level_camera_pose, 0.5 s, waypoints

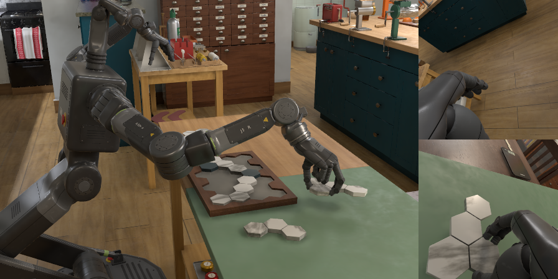R 276 570 1175, -1 100 0, 88 0 -47, 46, tips 15 17 124, 24 78 126, 6 78 125, -10 42 56, -22 41 51. L -226 427 2215, 0 100 -1, -79 0 -61, 96, tips 15 12 123, 21 -106 124, 4 -106 125, -13 -107 122, -28 -104 102. Base. Camera 640, -1 34 94, 100 3 0
R569642544499600500588500453046t500500500i500500500m500500500r500500500l500500500 L443607804500600499421500439096t500500500i500500500m500500500r500500500l500500500 B500500500

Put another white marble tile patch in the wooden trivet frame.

R560642551498600501599502513031t503533490i499483496m500483495r500499501 L444607804500600499421500439096
